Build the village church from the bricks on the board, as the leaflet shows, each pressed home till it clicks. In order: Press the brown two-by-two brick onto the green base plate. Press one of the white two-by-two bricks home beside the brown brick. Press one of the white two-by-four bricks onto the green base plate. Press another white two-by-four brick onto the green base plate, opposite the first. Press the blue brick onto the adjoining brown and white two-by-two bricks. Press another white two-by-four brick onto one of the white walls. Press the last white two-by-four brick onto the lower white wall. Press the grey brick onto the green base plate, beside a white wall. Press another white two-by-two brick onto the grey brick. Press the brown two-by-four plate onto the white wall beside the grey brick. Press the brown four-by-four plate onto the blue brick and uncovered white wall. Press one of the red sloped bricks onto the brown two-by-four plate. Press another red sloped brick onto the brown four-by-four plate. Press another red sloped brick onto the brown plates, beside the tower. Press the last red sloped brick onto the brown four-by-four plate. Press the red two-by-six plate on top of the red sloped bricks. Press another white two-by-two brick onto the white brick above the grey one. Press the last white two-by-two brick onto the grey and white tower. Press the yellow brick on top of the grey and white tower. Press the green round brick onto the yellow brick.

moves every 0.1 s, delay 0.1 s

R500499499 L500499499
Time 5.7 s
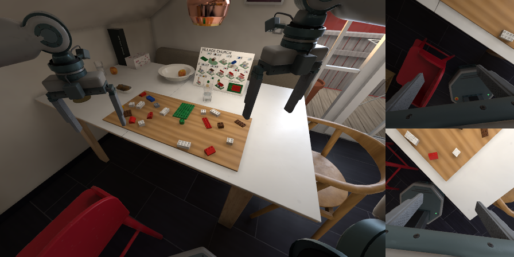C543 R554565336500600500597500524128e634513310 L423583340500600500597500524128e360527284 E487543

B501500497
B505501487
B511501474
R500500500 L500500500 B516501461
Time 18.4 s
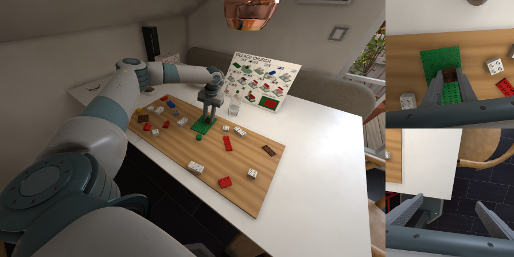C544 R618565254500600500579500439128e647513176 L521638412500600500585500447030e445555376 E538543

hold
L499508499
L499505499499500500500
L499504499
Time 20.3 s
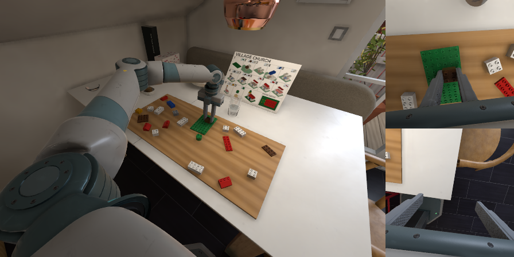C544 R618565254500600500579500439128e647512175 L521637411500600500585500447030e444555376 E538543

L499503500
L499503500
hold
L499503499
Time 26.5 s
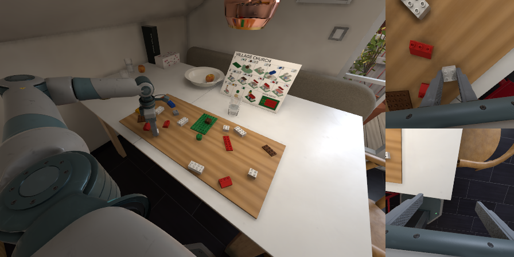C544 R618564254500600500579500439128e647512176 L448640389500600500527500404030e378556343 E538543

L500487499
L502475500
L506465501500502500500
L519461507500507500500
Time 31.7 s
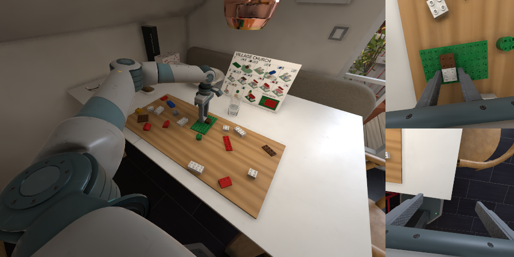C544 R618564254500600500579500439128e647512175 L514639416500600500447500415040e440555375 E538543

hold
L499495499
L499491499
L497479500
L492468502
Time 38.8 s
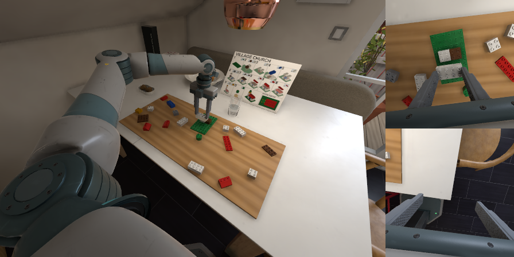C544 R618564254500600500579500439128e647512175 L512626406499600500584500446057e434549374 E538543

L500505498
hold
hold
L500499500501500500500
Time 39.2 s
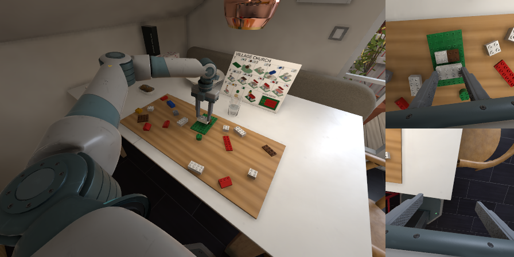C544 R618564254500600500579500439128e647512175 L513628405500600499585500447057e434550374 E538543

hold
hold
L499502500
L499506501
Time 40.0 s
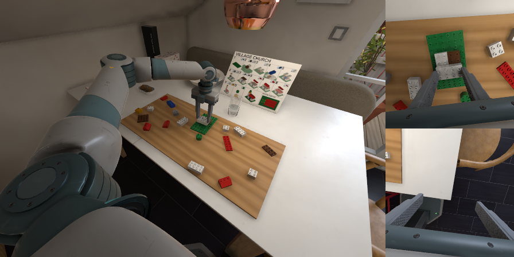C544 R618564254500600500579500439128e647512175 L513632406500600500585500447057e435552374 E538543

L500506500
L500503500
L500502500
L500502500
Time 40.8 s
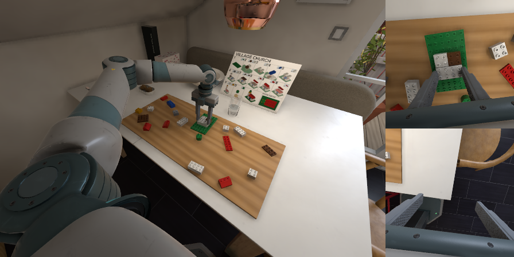C544 R618564254500600500579500439128e647512176 L513635407500600501585500447057e435553375 E538543

L499519499
L499517499
L499508499
L499502499e501498500
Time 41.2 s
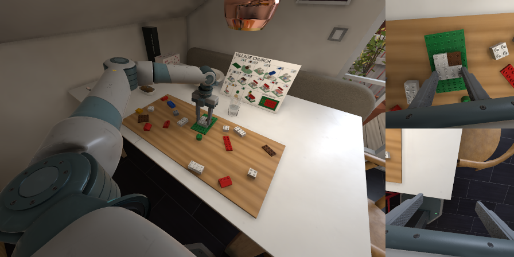C544 R618565254500600500579500439128e647512177 L513636408500600501585500447057e436554376 E538543

L499500499
hold
hold
hold
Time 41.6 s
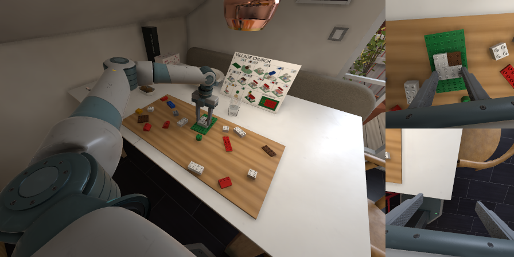C544 R618565254500600500579500439128e647513176 L513636407500600500585500447057e435554375 E538543

hold
hold
L499500498500500500510
L499500498500500500508
L499500499
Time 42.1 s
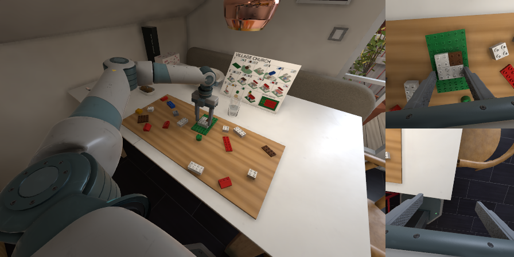C544 R618565254500600500579500439128e647513175 L513637406500600500585500447065e435554375 E538543

hold
L498497499
L498492499
L498482493
L497472483
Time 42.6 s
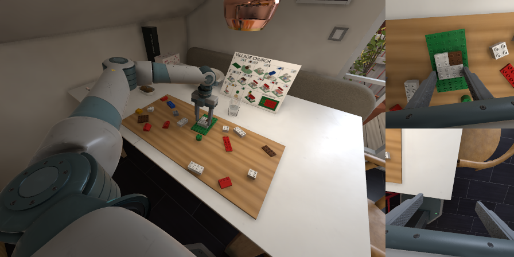C544 R618565254500600500579500439128e647513175 L513635406500600500585500447065e435553374 E538543

L495471467500499500500
L492478450
L490487437e481494495
L488495430499499500500e479495494
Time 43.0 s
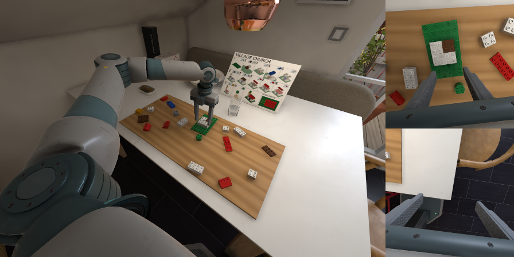C544 R618565254500600500579500439128e647512175 L511627394500600501585500448065e429550373 E538543

L488498427
L487500426499498500500
L488500425
L487502425499498501500
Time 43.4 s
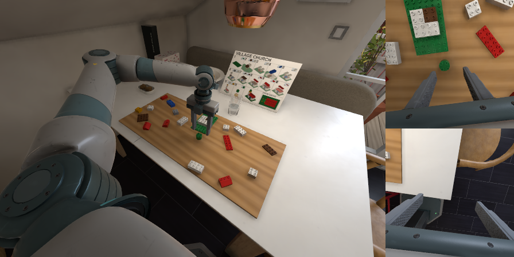C544 R618563254500600500579500439128e647512176 L508625374500600501586500449065e424547372 E538543

L488502425
L488503425499498500500e507500502
L488507430
L489513438
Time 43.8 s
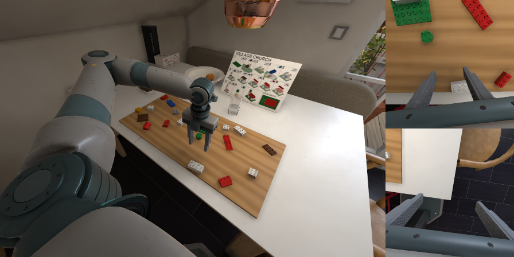C544 R618564254500600500579500439128e647512176 L505627348500600501587501451065e424548372 E538543

L492517454
L495518471
L497514486
hold
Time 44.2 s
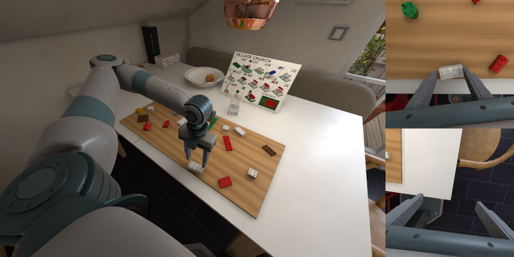C544 R618564254500600500579500439128e647512176 L503633337500600501587500451065e427552373 E538543

hold
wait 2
L500499499
hold
L500501499500499500500
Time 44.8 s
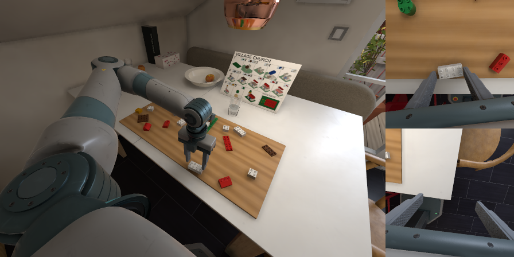C544 R618564254500600500579500439128e647512176 L503634336500600500587500451065e427553373 E538543

L501505499
L501508499
L501509499
L500508499
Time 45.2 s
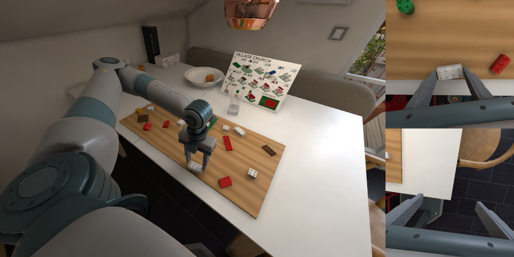C544 R618564254500600500579500439128e647512176 L503636336500600500588500452065e428554373 E538543

hold
hold
hold
hold
L500499500500500500460
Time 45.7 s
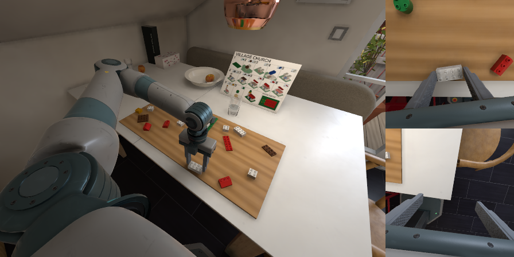C544 R618564254500600500579500439128e647512176 L503637336500600500588500452065e428555373 E538543

L500499500500500500460
L499499500500500500460
L499499499500500500490
L499497499500500500490
L499491499500500500490
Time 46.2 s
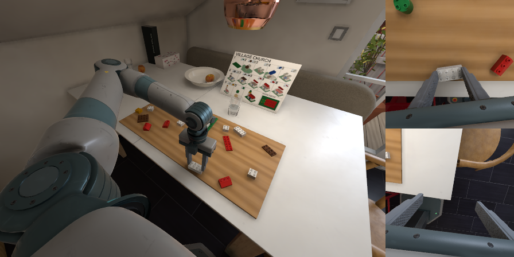C544 R618564254500600500579500439128e647512176 L503637336500600500588500452057e428555373 E538543

L500481501
L501467504
L503461515e496476497
L507462531
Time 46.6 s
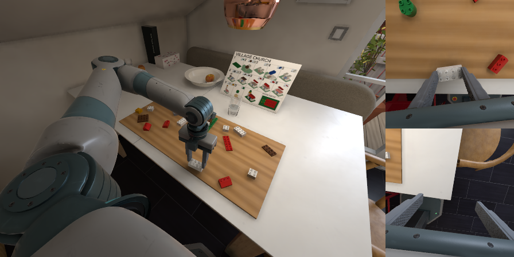C544 R618564254500600500579500439128e647512176 L503631337500600500588500452057e428552373 E538543

L511470548
L514481560500501500500
L515489568
L516494571501502500500e505497501
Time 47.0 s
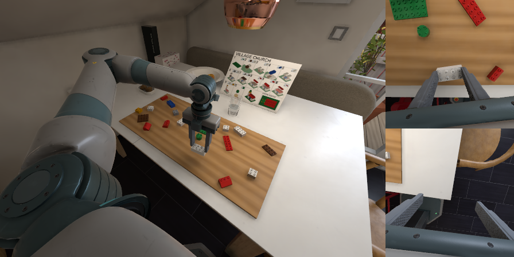C544 R618564254500600500579500439128e647512176 L507621354500600499587500451057e425546372 E538543

L516496572e511499503
L517497572e514498504
L516498572501501500500e519500505
L516499573e524502506
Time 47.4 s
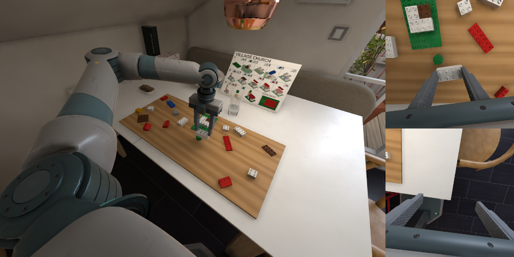C544 R618564254500600500579500439128e647512176 L513621377500600499587500450057e428546373 E538543

L516499573501502500500e527501506
L517499573e531501506
L517500572e536502506
L517501572502501499500e539505506
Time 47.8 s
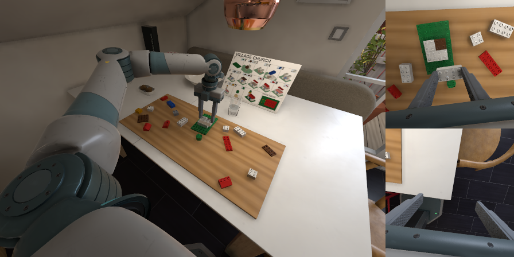C544 R618565254500600500579500439128e647512175 L517620397500600498586499449057e434546374 E538543

L515506565e542507506
L513515555502501500500e539510504
L509521539502501500500
L505521523
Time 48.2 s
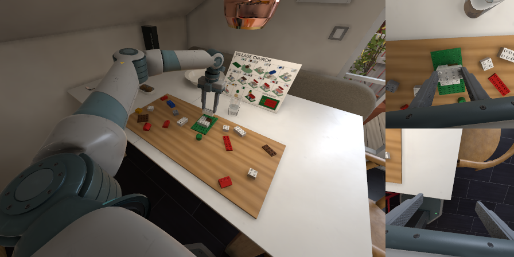C544 R618564254500600500579500439128e647512175 L521624418500600499585499448057e448548376 E538543

L502516510
hold
hold
hold
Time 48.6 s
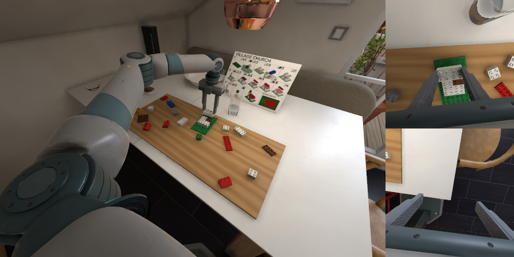C544 R618564254500600500579500439128e647512175 L522628421500600500585500447057e450551376 E538543

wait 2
L501503499
L501507499
L501512498
L500514498
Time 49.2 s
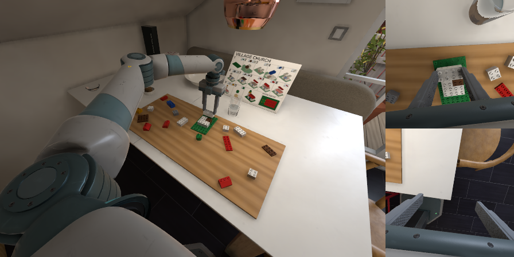C544 R618564254500600500579500439128e647512175 L522629421500600500585500447057e451552376 E538543

L499513498
L499510498
L499506498
L499503499
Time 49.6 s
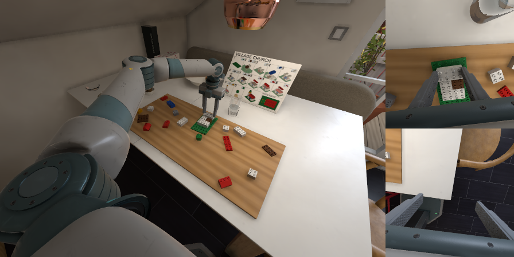C544 R618564254500600500579500439128e647512175 L522634421500600500585500447057e451554376 E538543

L499502499
L499502499
L500503499
L500505499
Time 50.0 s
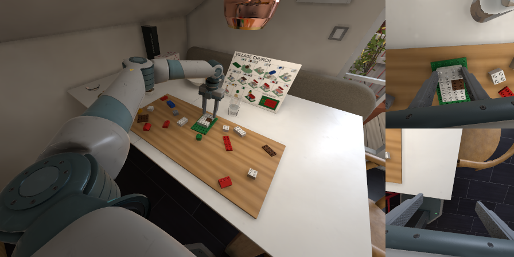C544 R618564254500600500579500439128e647512175 L522634421500600500585500447057e450554376 E538543

L500512499
L500519499
L500520499
L499518499
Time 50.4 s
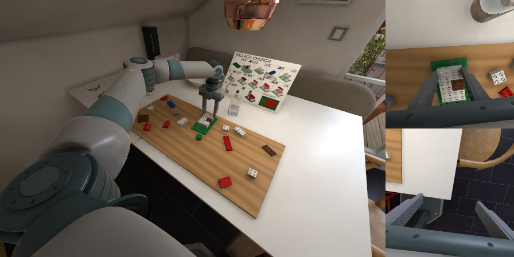C544 R618565254500600500579500439128e647512176 L523636422500600501585500447057e451555377 E538543

L499509499
L499502499
L499500499
hold
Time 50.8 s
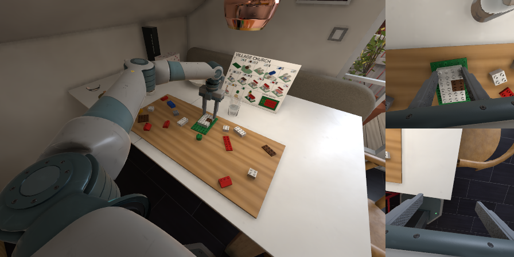C544 R618565254500600500579500439128e647512176 L523636421500600500585500447057e451555377 E538543

hold
hold
hold
hold
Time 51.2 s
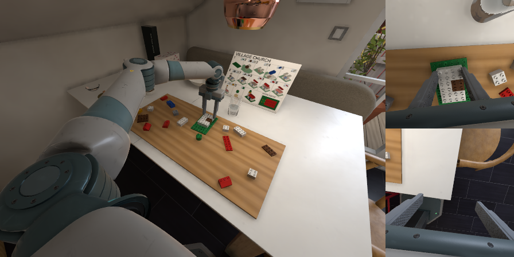C544 R618564254500600500579500439128e647512175 L522635421500600500585500447057e451555376 E538543

L499500499500500500510
L499500499500500500508
hold
hold
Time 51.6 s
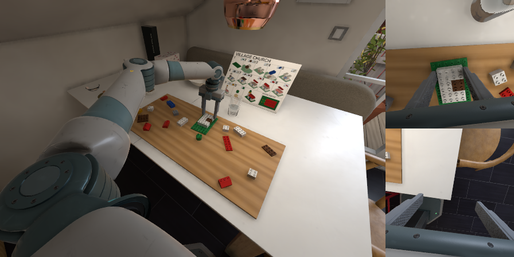C544 R618564254500600500579500439128e647512175 L522636421500600500585500447065e450555376 E538543

L500498499
L499493499
Re501501502 L497486500e502492500
L488476504500501500500e495486500
L476470508500504500500
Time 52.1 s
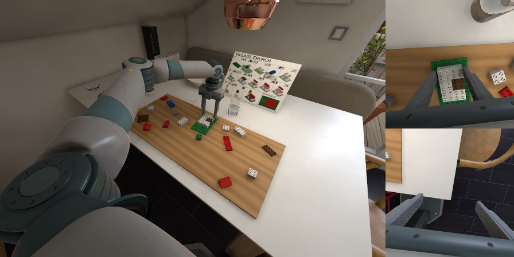C544 R618564254500600500579500439128e647512175 L521633421500600500585500447065e450553376 E538543

L458473514500507500500
L443483519500509500500
L434492523500511500500
L430497524499511500500
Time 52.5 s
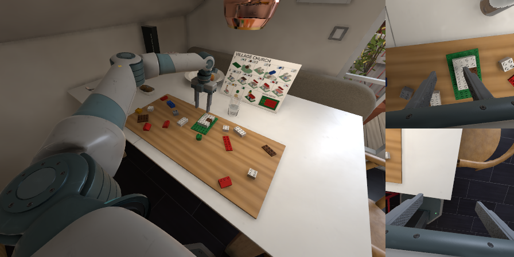C544 R618564254500600500579500439128e647512175 L507626426500600500580500440065e439551375 E538543

L429499524500512500500e460502492
L428500524500512500500e465501493
L428501525500512500500e466502491
L428501525500511500500e471503492
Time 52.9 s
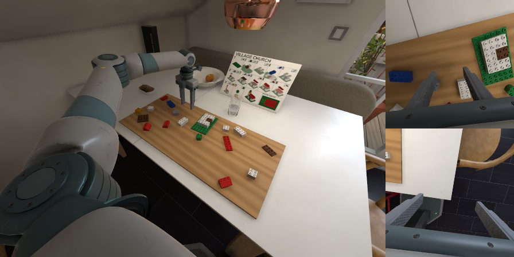C544 R618564254500600500579500439128e647512175 L485626434500600500572500430065e426551372 E538543

L428502525500511500500e474504492
L429504524501511501500e478504493
L437509521501511501500e484505495
L447514518501509501500
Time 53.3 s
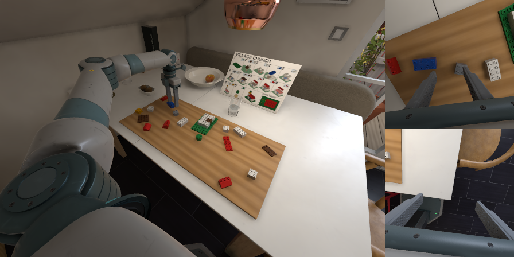C544 R618565254500600500579500439128e647512175 L463628441500600500563500422065e418552369 E538543

L464516512500506500500
L480515506
L492510501
L498505500
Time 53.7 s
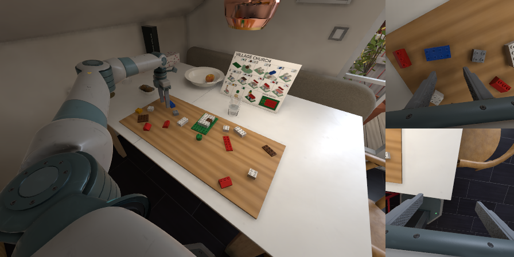C544 R618564254500600500579500439128e647512175 L454633445500600499558499419065e416555369 E538543

hold
hold
hold
B501500500
B508501500
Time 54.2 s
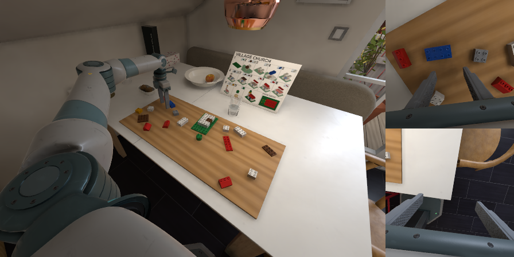C544 R618565254500600500579500439128e647512176 L453634445500600500558500419065e416555369 E538543

B521501500
L501500500 B532502500
B535502500
B528502500
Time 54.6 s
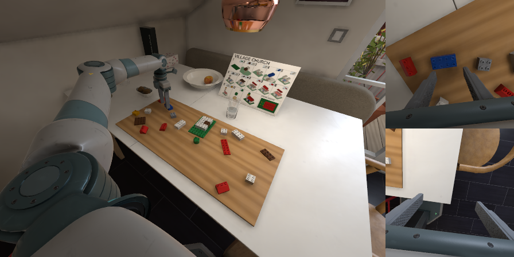C544 R618565254500600500579500439128e647512176 L454634445500600499558499419065e417555369 E538543

hold
hold
hold
L499496497501500500500
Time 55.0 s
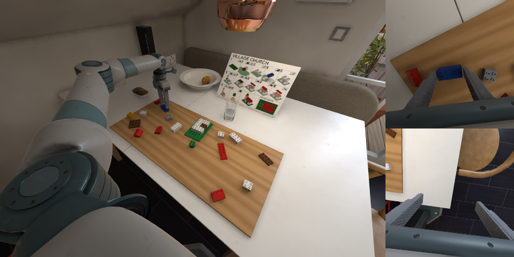C544 R617564253500600500579500439128e647512175 L453634444500600499558500419065e415555368 E538543

hold
hold
hold
hold
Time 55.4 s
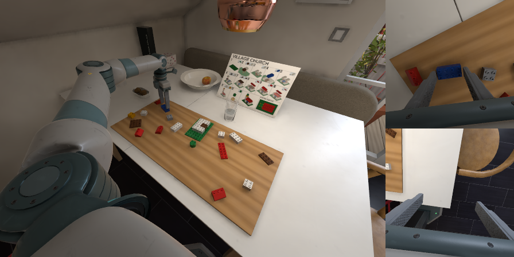C544 R618565254500600500579500439128e647512175 L453634444500600500558500419065e416555368 E538543

hold
hold
hold
hold
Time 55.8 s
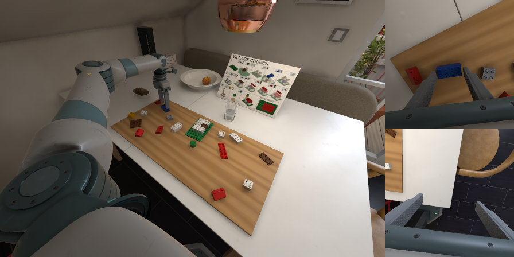C544 R618565254500600500579500439128e647512175 L453634445500600500558500419065e416555369 E538543

L500499499
hold
L499500499
L499503499
L499506499
L499508499
